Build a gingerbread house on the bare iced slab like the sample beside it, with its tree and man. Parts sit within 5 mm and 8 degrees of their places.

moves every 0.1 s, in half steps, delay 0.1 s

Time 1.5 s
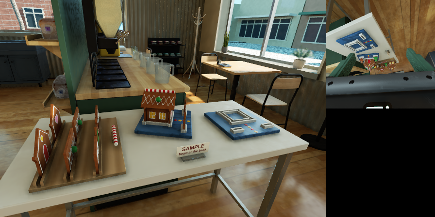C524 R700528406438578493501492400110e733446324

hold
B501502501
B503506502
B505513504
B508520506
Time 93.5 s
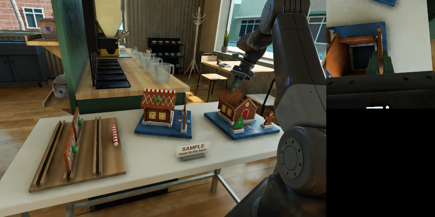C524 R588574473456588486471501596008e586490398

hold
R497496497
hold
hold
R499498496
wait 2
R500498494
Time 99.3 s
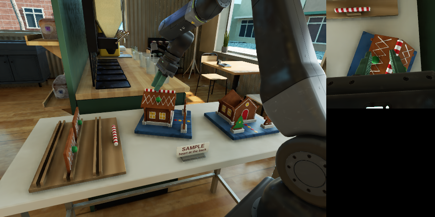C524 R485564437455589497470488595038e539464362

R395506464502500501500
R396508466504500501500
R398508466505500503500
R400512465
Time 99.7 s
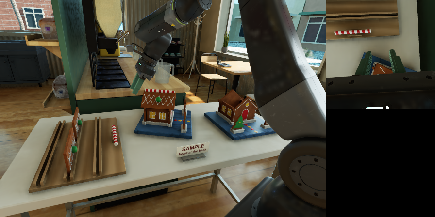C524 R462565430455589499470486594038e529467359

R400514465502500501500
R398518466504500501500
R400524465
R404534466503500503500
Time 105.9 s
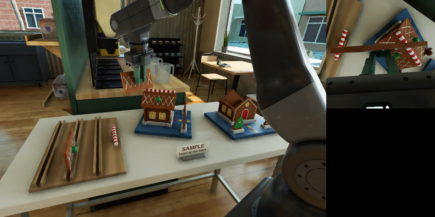C524 R478554432502598521568483572020e529463350

R575494513491538492500
R574492511490538495500
R574490511491538497500
R575490513491538497500
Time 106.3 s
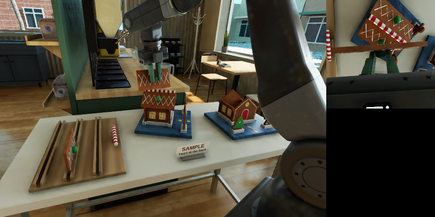C524 R496552435512599511586484548020e534462354

R574490511490538495500
R574492511489538497500
R572492510489538497500
R572490512489538499500
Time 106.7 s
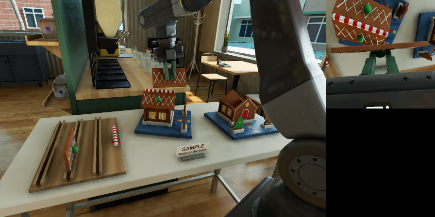C524 R512551437516599499596485523020e539463359

R570490510491538498500
R572492510489538499500
R570492510490538501500
R570490512490538501500
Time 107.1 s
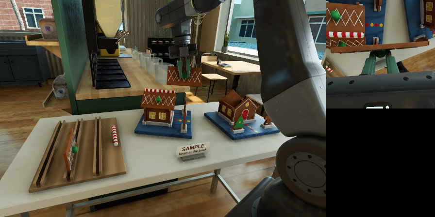C524 R527549440514598487599485497020e545463364

R570490510490538501500
R570490510490538503500
R568490511491538505500
R568490511491538505500
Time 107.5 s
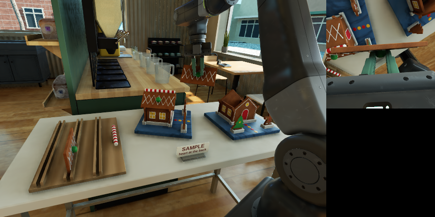C524 R541548443507597477594486470020e552465369

R566492512491538505500
R566494512491538505500
R567496514492538507500
R567500514492538507500
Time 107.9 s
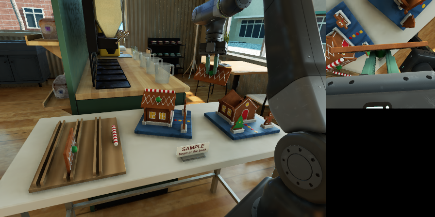C524 R556546446496595470583486446020e561467374

R567504514492538507500
R566512512494538508500
R565520514494538508500
R565534514494538508500
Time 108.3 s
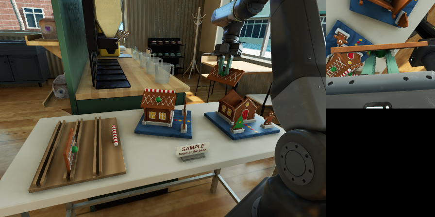C524 R568548449483593467568487427020e568469378

R561550515496536507500
R549570510498528507500
R535582506499520504500
R518570503499512502500
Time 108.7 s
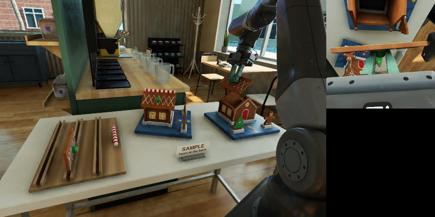C524 R582561452468590470546488412020e578476386

R506548500
R501522498
R499506496
hold
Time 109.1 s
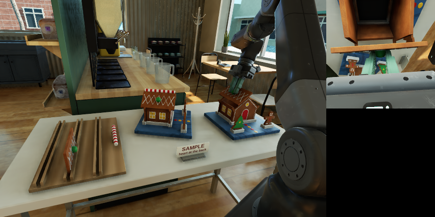C524 R584570453467590471543487411020e579478388

hold
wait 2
R499498496
R498498494
hold
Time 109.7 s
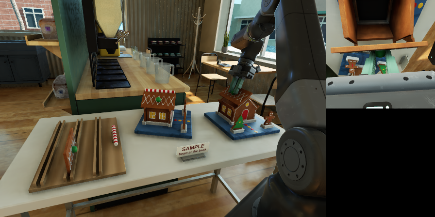C524 R583570452467590471543487411020e579478388

hold
R499498498
hold
R499500498
R498504499
R496506499
R496508499
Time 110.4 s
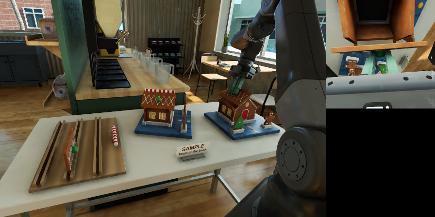C524 R583571453467590471543487411020e579479388

R498508499
R499508498
R499506496
R501508496
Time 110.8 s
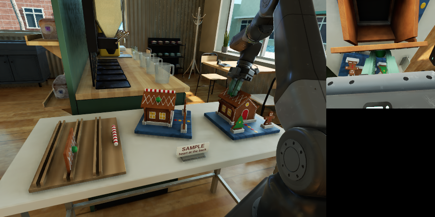C524 R583573453467590471543487411020e579479389

R501508498499500498500
R499508498
R499506498
hold
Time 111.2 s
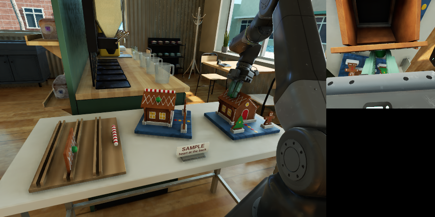C524 R583575453467590471543487411020e579480390

hold
hold
R499498498502500499517
hold
R499498496500500500500
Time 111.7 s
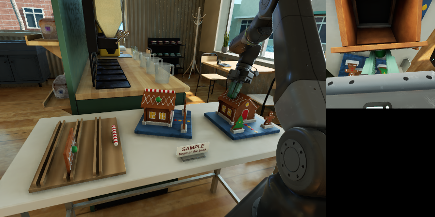C524 R583576453467590471543487411020e579480390

hold
R499498498
hold
hold
hold
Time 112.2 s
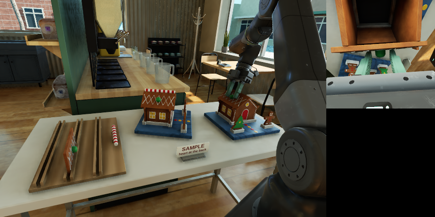C524 R583576453467590471543487411037e579480390

R499478498
R499460496
R491454490
R476460484502500501500
R449470469502502501500
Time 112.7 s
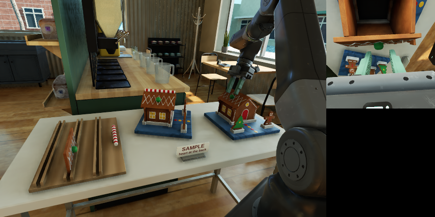C524 R582570452467590471543487411037e578477387

R424480456504502501500
R407490446507502502500
R401496442507502502500
R401500440505504503500
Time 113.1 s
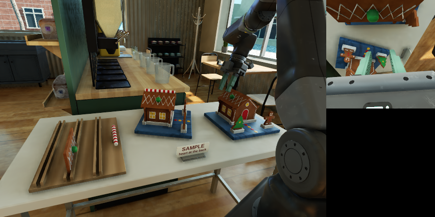C524 R565565443466591475542491410037e570467375

R399502442505504503500
R399504442505502503500
R399506442507502502500
R401506442507504502500
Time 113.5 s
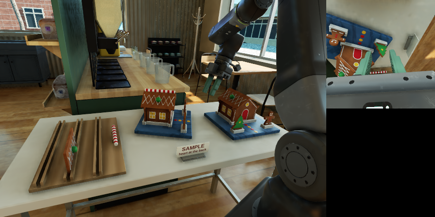C524 R543566431464591479540495409037e561460364

R401506440506504505500
R401508442506502505500
R401508442505502503500
R401510442505502503500
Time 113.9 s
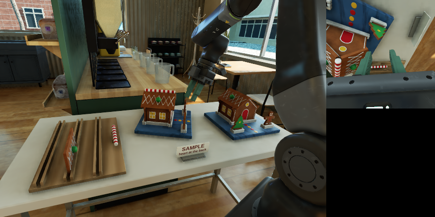C524 R522568419462591484538500408037e554457355

R401508442507504502500
R402508444507504502500
R401508442506502505500
R401510442506502505500
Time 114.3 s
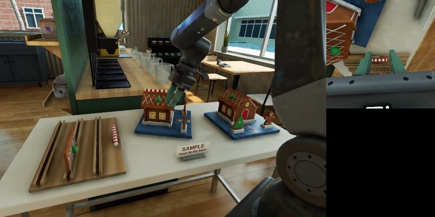C524 R503570409461591489536504407037e549455349

R402510444506502505500
R402510444505504503500
R402510444505504503500
R402510444507502504500
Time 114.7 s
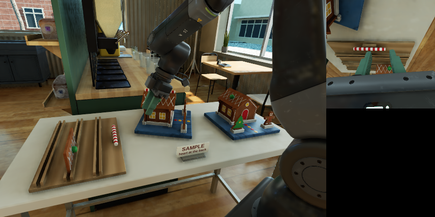C524 R479573395459591494534509406037e539456342

R402512444507502504500
R402514444506502505500
R402516444506504505500
R404518445
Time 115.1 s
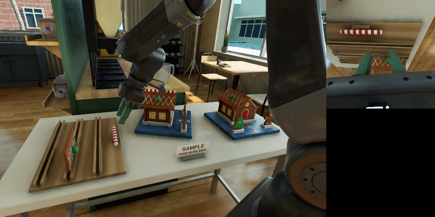C524 R460576385457590498532514406037e532457338

R406520444505502503500
R414526450506502505500
R427530457506502505500
R455532474
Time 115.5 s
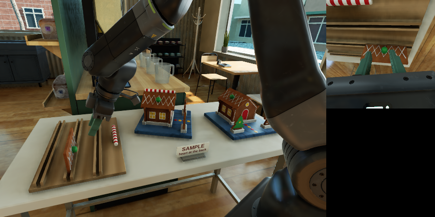C524 R438582373455589503530518406037e516464332

R482528489
R498516499
R502504499
hold
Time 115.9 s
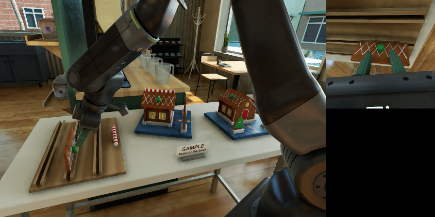C524 R433587370455589504529519406037e513466333

hold
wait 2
R504498501
R507498502
hold
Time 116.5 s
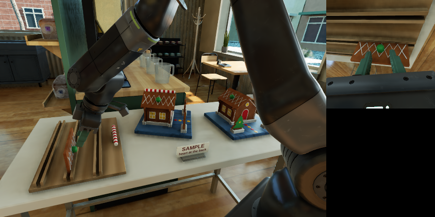C524 R434587370454589504529519406037e513466333

hold
hold
R496510501
R490524503
R484538503
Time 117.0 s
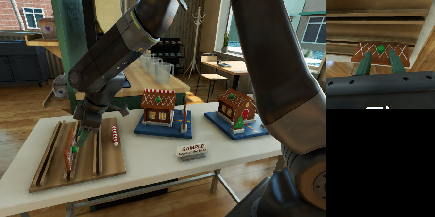C524 R433588371454589504529519406037e512467333

R482540501
R484536501
R487526500
R494512500
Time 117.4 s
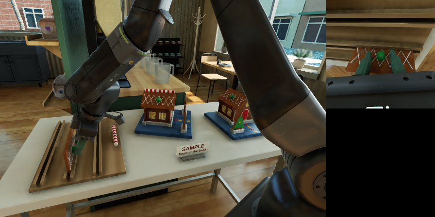C524 R429596371455589504530519406037e505472335

hold
hold
hold
R502498499500500500478
hold
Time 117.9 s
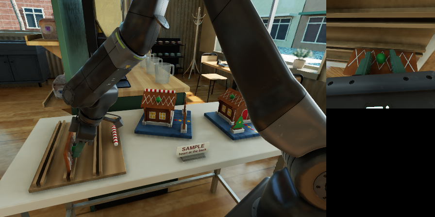C524 R428598371455589504530519406037e504473335

hold
hold
hold
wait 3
R502478501
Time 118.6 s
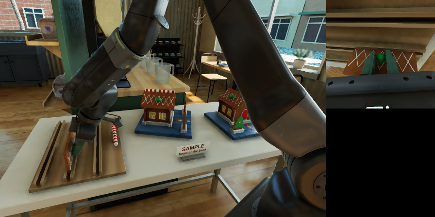C524 R428598371455589504530519406020e504473335

R504458501
R512440505
R524436510501500498500
R551436524502500493500
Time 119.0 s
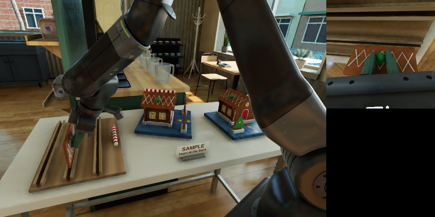C524 R430587372455589504530519406020e511468334

R576442538503500489500
R593450545502500487500
R598458548502500487500
R600464549504500486500
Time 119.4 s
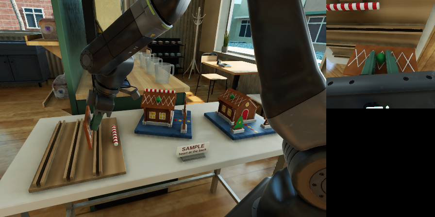C524 R448577381463593506531518407020e524460334

R603470551504500486500
R605472550504500484500
R605474550504500484500
R605476552506500486500
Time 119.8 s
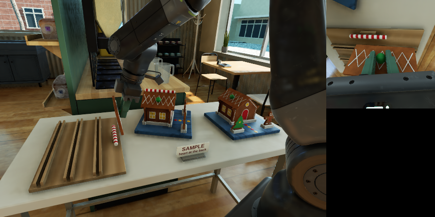C524 R467571391471596508533517407020e533456335

R603478553506500486500
R603478553504500484500
R605480550504500484500
R605480552506500486500
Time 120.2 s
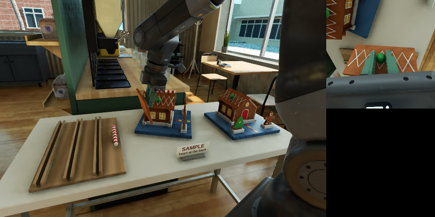C524 R492566403483598511535517408020e544453336

R605478552506500486500
R603480553506500484500
R603480553506500484500
R603480553504500484500
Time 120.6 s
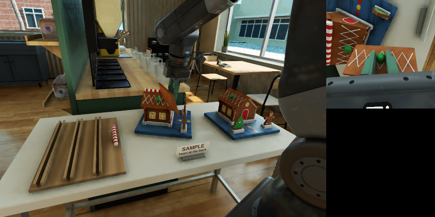C524 R511562413492599514537516408020e550451337

R605478552504500486500
R603478553506500486500
R603478553506500486500
R603478551506500484500
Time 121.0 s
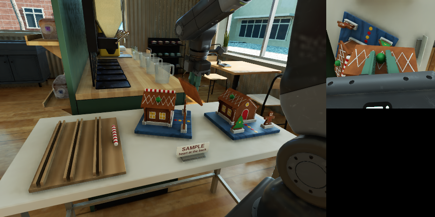C524 R535557425503598518538515409020e556451339

R603480553506500484500
R603480553506500486500
R603480553506500486500
R603482553506500484500
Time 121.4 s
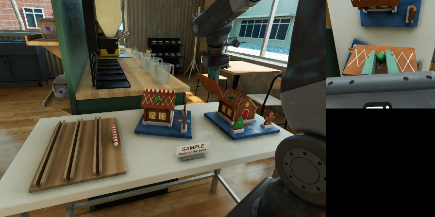C524 R555554434512597521540515409020e560451342

R603486553506500484500
R603490553506500486500
R605494552506500486500
R606502554506500486500
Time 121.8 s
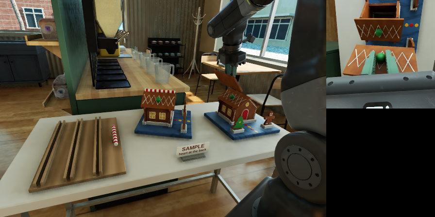C524 R577551445522595524541514410020e564453349

R603512553506500486500
R599526552506500486500
R589540547506500486500
R570560538505500488500
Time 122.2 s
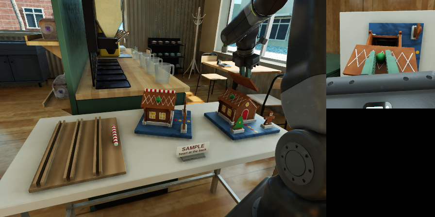C524 R601556458532591528542512410020e570459362

R547572526504500493500
R524566512
R509546502
R499522498
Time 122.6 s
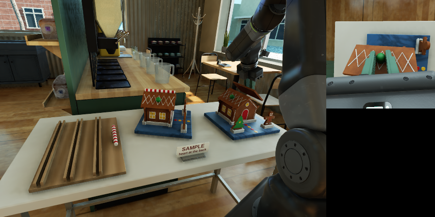C524 R608568461535589529543512410020e572463370

hold
R498500499
hold
R499498498
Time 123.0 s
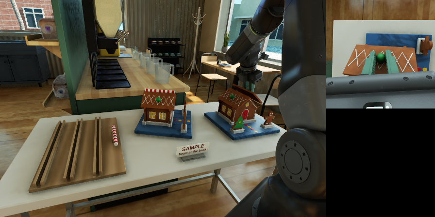C524 R607571461535589529543512410020e572464371

hold
R499498496
R496498495
hold
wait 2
